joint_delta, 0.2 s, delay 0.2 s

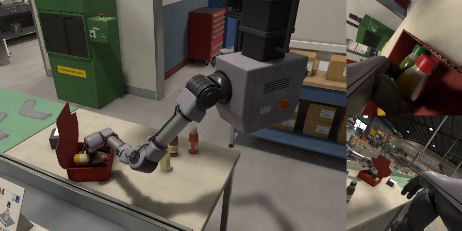R joints 38 32 107 92 -93 -26, 533 -224 400, 8 44 -89, 34 83 44, 60, tips 15 9 124, 24 84 125, 5 84 125, -14 84 122, -36 85 110. L joints 8 38 76 46 -43 -45, 523 571 48, 19 33 -92, -90 44 -3, 42, tips 16 -16 124, 23 -73 125, 5 -75 125, -13 -76 121, -33 -70 109. Torso joints 619. Base. Camera -730 755 966, 77 -41 -49, -48 -88 -1

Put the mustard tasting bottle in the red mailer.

R500504501504501502499t500500500i500500500m500500500r500500500l500500500 L480505502502496503485t502464490i498519495m500510497r500503499l500500500 T499 B500500500
